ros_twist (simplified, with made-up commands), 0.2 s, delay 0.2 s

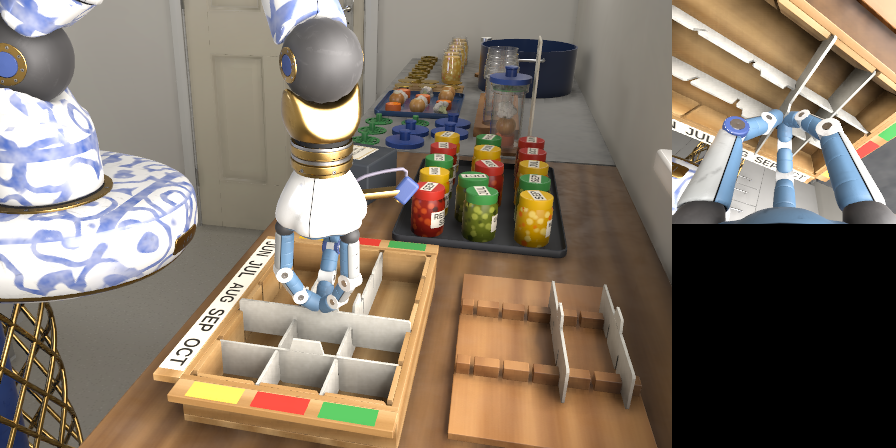R 448 -91 78, -2 6 -100, 0 -100 -6, 0, tips 0 -9 146, 5 4 145, -6 4 145. Base. Camera 611 -691 427, -22 89 -39, 97 24 0

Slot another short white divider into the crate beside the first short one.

twist: {linear: {x: -0.004, y: -0.001, z: -0.027}, angular: {x: 0.00, y: 0.00, z: 0.00}}
gripper: {position: 0.000}
thumb: {thumb_x: 0.000, thumb_y: 0.000, thumb_z: 0.000}
index: {index_x: 0.000, index_y: 0.000, index_z: 0.000}
middle: {middle_x: 0.000, middle_y: 0.000, middle_z: 0.000}
cmd_vel: {linear: {x: 0.000, y: 0.000}, angular: {z: 0.00}}
